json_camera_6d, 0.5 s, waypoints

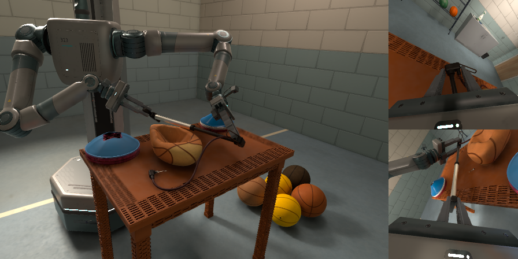R -208 -79 1039, 87 45 21, -41 89 -21, 17. L 154 30 849, 28 75 -60, -46 -44 -77, 50. Camera 1021, 4 -93 -36
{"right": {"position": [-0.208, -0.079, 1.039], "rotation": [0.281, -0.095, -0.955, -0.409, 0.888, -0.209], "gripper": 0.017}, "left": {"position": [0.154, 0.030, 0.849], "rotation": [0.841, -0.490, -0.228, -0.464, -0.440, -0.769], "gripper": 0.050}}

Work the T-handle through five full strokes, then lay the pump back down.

{"right": {"position": [-0.216, -0.083, 1.044], "rotation": [0.290, -0.097, -0.952, -0.401, 0.891, -0.212], "gripper": 0.000}, "left": {"position": [0.161, 0.030, 0.847], "rotation": [0.834, -0.505, -0.221, -0.466, -0.434, -0.771], "gripper": 0.040}}
